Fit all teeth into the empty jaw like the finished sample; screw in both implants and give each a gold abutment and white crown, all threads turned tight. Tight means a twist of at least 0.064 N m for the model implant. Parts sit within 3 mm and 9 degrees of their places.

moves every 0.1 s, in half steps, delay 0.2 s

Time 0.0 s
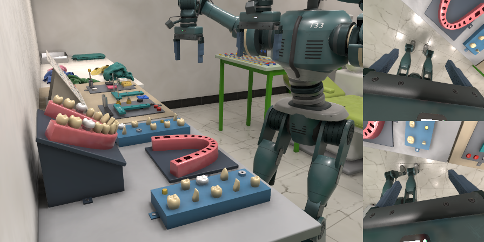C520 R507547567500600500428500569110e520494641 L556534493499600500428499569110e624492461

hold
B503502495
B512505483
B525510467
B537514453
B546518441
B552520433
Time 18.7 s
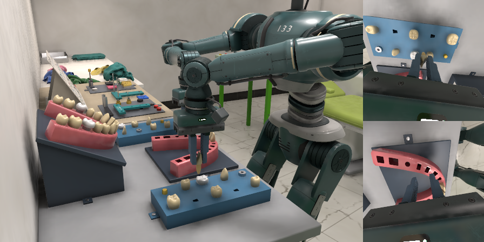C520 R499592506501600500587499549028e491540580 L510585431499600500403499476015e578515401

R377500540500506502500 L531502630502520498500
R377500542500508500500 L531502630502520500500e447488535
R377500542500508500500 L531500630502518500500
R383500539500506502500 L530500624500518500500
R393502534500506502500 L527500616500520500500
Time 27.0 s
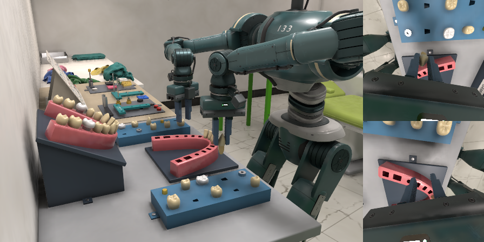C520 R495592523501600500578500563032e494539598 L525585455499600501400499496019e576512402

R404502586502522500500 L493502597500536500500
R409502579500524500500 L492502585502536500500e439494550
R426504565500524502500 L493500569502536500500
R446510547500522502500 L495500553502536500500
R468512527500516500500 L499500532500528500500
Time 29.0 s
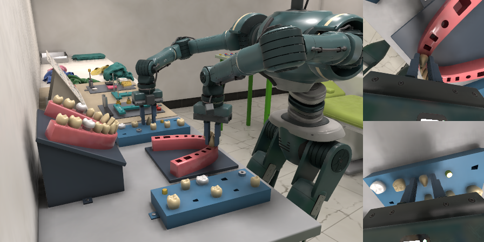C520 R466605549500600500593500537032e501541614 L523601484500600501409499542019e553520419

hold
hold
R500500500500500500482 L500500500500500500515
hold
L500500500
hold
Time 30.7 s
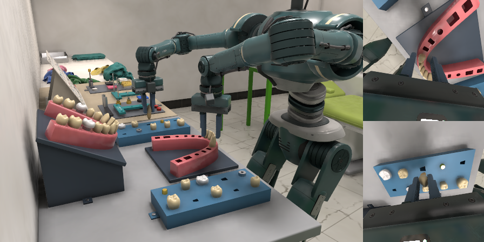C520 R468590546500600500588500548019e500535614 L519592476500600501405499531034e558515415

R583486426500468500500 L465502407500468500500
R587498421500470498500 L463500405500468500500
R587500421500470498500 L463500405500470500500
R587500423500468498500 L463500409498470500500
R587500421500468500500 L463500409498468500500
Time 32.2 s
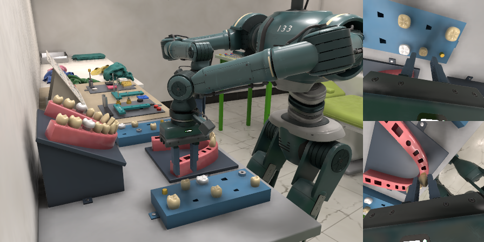C520 R514585504500600500537500593019e491536575 L500594428499600501407500462034e570519405

R502532500500498500500 L500522502498500500500
R502548500 L500534502
R500554500 L500538502
R500550500 L500534500
R500540500 L500528500
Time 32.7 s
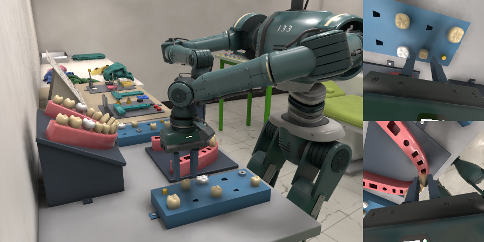C520 R514594504500600500536500593019e491540575 L500600428499600500407499462034e569522405

R500528500 L500520500
R500520500 L500514500
R500512500 L500508500
hold
hold
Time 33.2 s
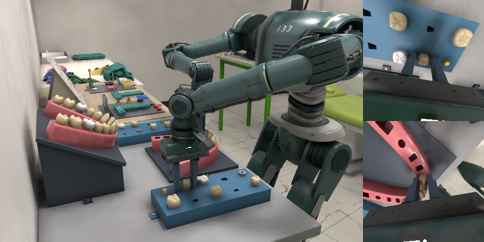C520 R514602504500600500536500593019e492544576 L500605428499600500407499462034e568525406

hold
R500500500500500500515 L500500500500500502482
hold
hold
hold
hold
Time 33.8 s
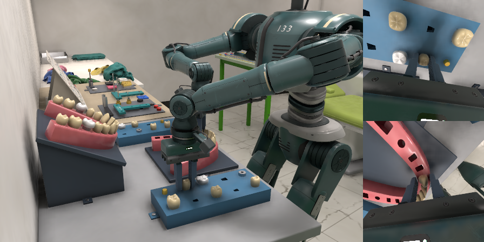C520 R514602504500600500536500593034e492544576 L500605428498600500407498462022e568525405

hold
R500492500 L500494500
R500482500 L500484500
R500468500 L500470500
R500458500 L500460500
R491460511500508500500 L502448504500510498500
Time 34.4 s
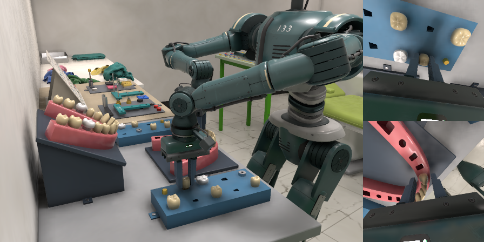C520 R514598504500600500536500593034e492542576 L500602428498600500407498462022e569523405

R475476531500524500500 L505432512500528498500e508462499
R459490550500534500500 L514432537500542500500
R448496561500536500500 L525448572500546500500
R442500568500536500500 L536470597500546498500
R441502572500536500500 L540488607502546498500
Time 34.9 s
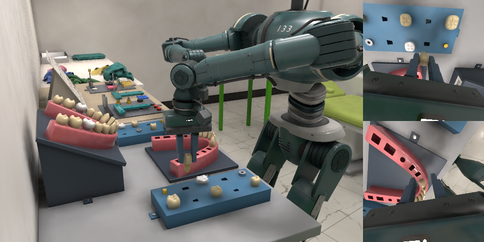C520 R506592514500600500555500584034e492539587 L503587436498600501401498488022e571515405

R439500572500538500500 L541496611502548500500
R440500570500538500500 L541500613502548500500
R446502564500536500500 L540500607500546500500
R453504555500536500500 L536502597500546498500e461492532
R462506544502536500500 L530502580502546498500e465492532
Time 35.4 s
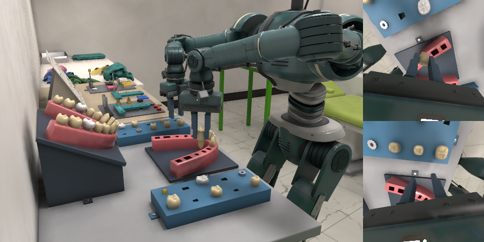C520 R490592533500600499580500560034e498538607 L514585465499600501405499532022e564513410

R473510533502536500500 L522500560502546500500
R484510520500528500500 L514500537500536500500
R493506507500514500500 L506500516500518500500
hold
hold
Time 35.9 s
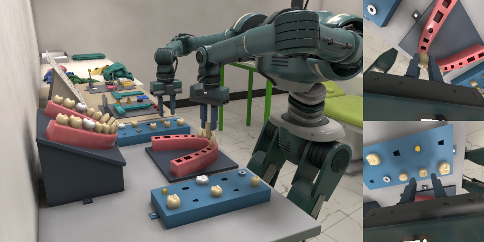C520 R484594540500600499593500537034e500538613 L519585479500600501421499562022e557512416

hold
L500500500
R500502500 L500504500
R502514500 L502522500
R502528500 L502542500
R500536500 L500552500
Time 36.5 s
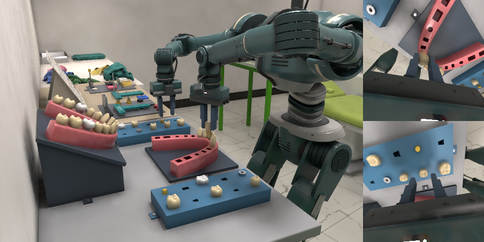C520 R484595540500600500593500537034e500538613 L519586479500600501421499561022e557513416

R500536500 L500552500
R500532500 L500544500
R500526500 L500536500
R500516500 L500526500
R500510500 L500516500
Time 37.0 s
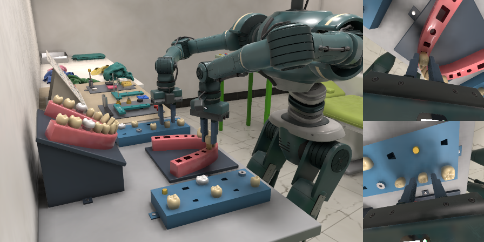C520 R484603540500600500593500537034e501542612 L519598479500600501421499561022e555520417

hold
L500502500
R500500500
hold
R500500500500500500482 L500500500500500500513
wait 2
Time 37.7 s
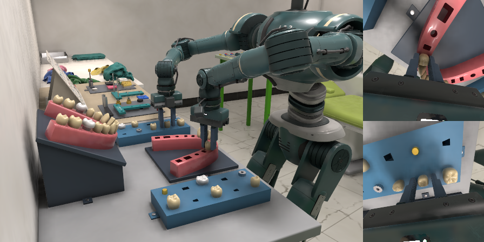C520 R484605540500600500593500537034e501542612 L519601479500600501421499561022e555521417

hold
R500498500 L500498500
R500488500 L500488500
R500478500 L500476500
R500466500 L500464500e504474500
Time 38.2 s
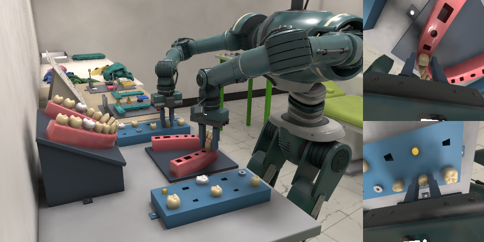C520 R484605540500600500593500537022e501542612 L519601479500600501421499561035e555521417

R500456500500496500500 L503458494500496500500
R503440494500476500500 L517466466500476498500
R512430483500456500500 L536482432500456500500
R532438453500446500500e476470460 L551494405500446500500
R551456425502444500500e467480433 L558500390500442500500e610498429
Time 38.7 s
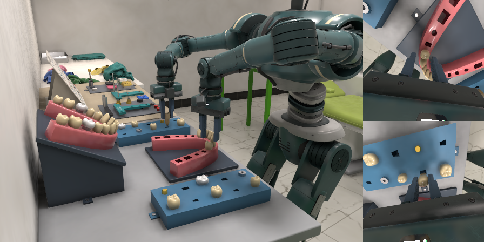C520 R485593539500600499588500548022e500537612 L522592474500600501414500552035e563515411

R564478411502444500500 L559502386500444498500e617502438
R567492405500444500500 L559500386500444500500e628506447
R562502414500444500500 L556502394500444500500
R553500423498444500500 L549502405498444500500
R542500440498444500500 L539508424498444498500
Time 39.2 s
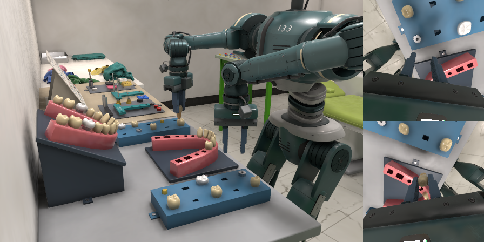C520 R500585518500600501552499585022e492535590 L537592445499600501400499502035e595517395

R530500457500448500500 L527512449500450498500
R516500476500468500500 L512510475500468498500
L503504492
hold
hold
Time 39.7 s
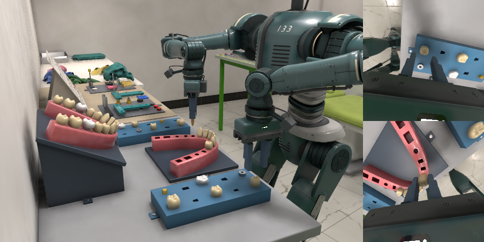C520 R508585506500600500514500599022e491535578 L545594430499600501408500461035e608520393

R500522502500500498500 L500514498
R498544502 L500530496498500502500
R498556502 L500538498
R500552500 L500536500
R500546500 L500532500
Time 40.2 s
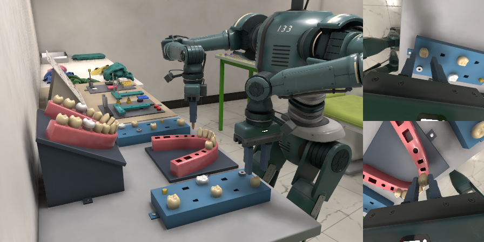C520 R508591506501600500514500599022e491539579 L545598429499600500408499462035e607522393

R500536500 L500524500
R500524500 L500516500
R500516500 L500510500
hold
L500502500
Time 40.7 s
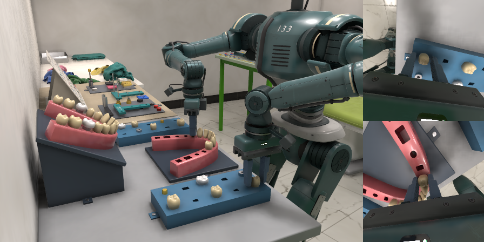C520 R508601506501600500514500599022e492543579 L545605429499600500408499462035e606524393

hold
hold
R500500500500500500513 L500500500500500500482
hold
hold
hold
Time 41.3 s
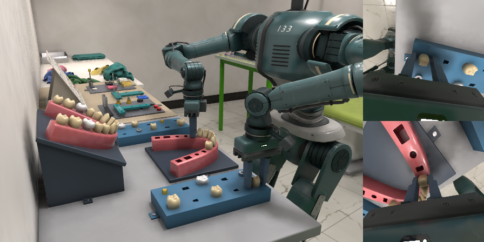C520 R508602506501600500514500599027e492543579 L545606429499600500408499462028e606524393

R500498500 L500498500
R500488500 L500488500e498492502
R500476500 L500476500e502488502
R500464500 L500466500e506486501
R496458502500504500500 L500456502500504500500
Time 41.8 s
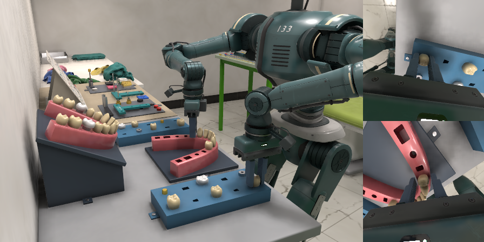C520 R508600506501600500514500599035e492542579 L545604429499600500408499462022e606522393

R479468516500520500500 L495440507500522500500
R459484532500538500500 L488430517500542498500
R440494546500546500500 L468438545500552498500
R431498555500546500500 L451456573500554500500
R427500557500546498500 L440478590500554500500
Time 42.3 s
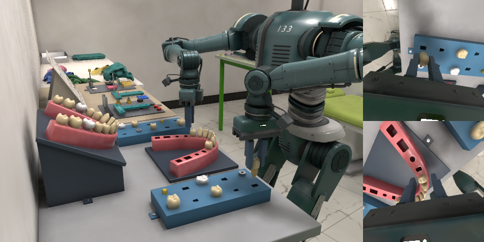C520 R502592511500600500532500595035e492539586 L543589432499600500402499481022e603517394

R425502557500548500500 L437494597500552500500e381474538
R427502555500546500500 L435500599500552500500e382480548
R429500555500546500500 L435500599502552500500e389490555
R438502548500546500500 L442500588502552500500e407498555
R448504541500546502500 L449500577502552502500e423500554
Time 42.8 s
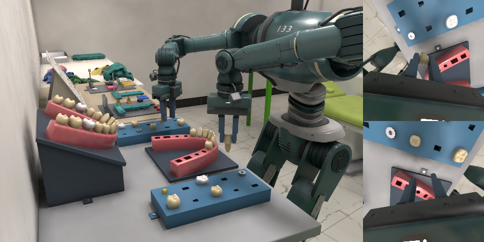C520 R482592526501600499569500572035e495538601 L526585457500600500405500531022e573511404

R461508530500546502500 L460500560500552502500
R472510521500544500500 L470500543500550500500
R487508509500528500500 L484500524500532500500
R496504502
hold
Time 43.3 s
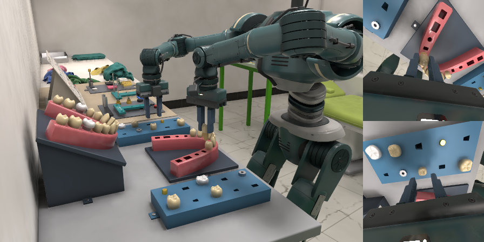C520 R471594535501600499592500538035e497538606 L515585474500600501429500571022e558512415

hold
R502514500 L500522498
R502530498 L502544498
R502538498502500500500 L502556498502500500500
R500536500 L500552500
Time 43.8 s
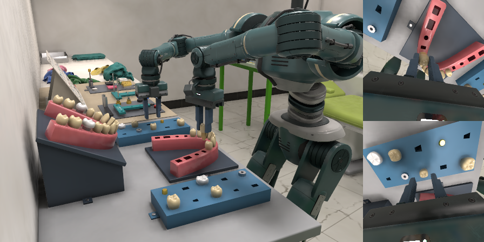C520 R471596535500600499593500537035e497539605 L515588474500600501430500572022e558515415

R502530500 L500544500
R502524500 L500536500
R500518500 L500526500
R500510498 L500516498
R500504500
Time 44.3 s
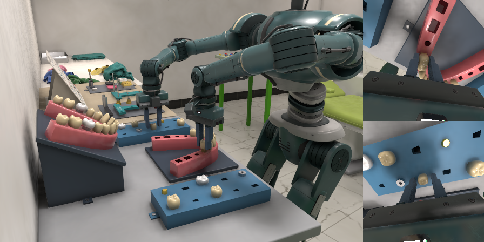C520 R471605535500600500593500537035e497542605 L515600474500600502430499572022e556521415

L502502500
hold
hold
R500500500500500500482 L500500500500500500517
hold
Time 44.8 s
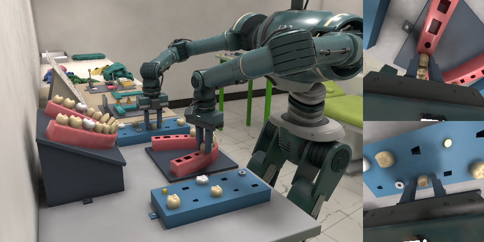C520 R471606535500600500593500537035e497543604 L515601474500600502430499572022e556521415

hold
L500500500
R500498500 L500498500
R500488500 L500488500
R500476500 L500476500
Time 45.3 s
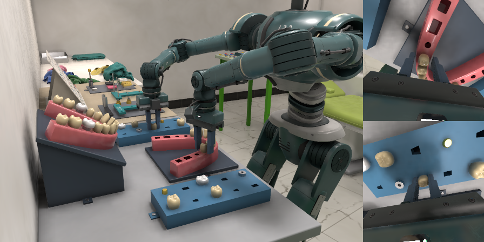C520 R471606535500600500593500537022e497543604 L515601474500600502430499572039e556521415

R500466500 L500462500e504476500
R500458498500496500500 L497456494500496500500e508470497
R504446496500478500500 L486468463500478500500
R509438491500458500500 L475484426500458500500
R528442473500448500500 L466494395500448500500
